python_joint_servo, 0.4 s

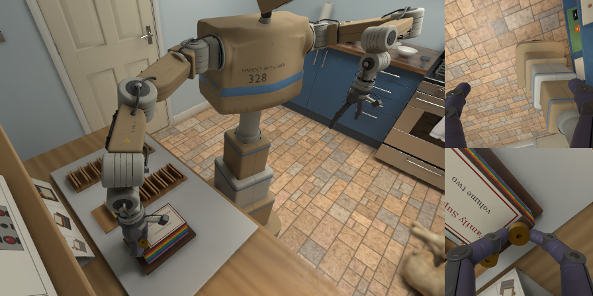R joints 88 57 -108 44 -76 13 107, 377 -609 124, -1 -1 -100, 87 -49 -1, 21, tips 0 -19 145, 0 19 146. L joints 113 34 -98 122 -83 19 -92, 321 217 265, -3 -1 -100, 0 -100 1, 126, tips 0 72 146, 0 -71 147. Torso joints 653. Base. Camera 759 -580 786, -65 37 -67, 47 88 4
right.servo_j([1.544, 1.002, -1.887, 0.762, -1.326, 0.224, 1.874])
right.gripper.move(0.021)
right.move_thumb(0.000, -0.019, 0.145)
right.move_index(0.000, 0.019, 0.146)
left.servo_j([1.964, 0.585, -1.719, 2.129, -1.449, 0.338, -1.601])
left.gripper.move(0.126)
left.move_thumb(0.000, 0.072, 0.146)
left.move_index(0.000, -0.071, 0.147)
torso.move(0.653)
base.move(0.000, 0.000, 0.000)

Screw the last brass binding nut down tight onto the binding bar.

right.servo_j([1.556, 0.999, -1.887, 0.759, -1.338, 0.227, 2.626])
right.gripper.move(0.006)
right.move_thumb(0.000, -0.008, 0.142)
right.move_index(0.000, 0.004, 0.141)
left.servo_j([1.976, 0.582, -1.713, 2.123, -1.456, 0.353, -1.603])
torso.move(0.648)
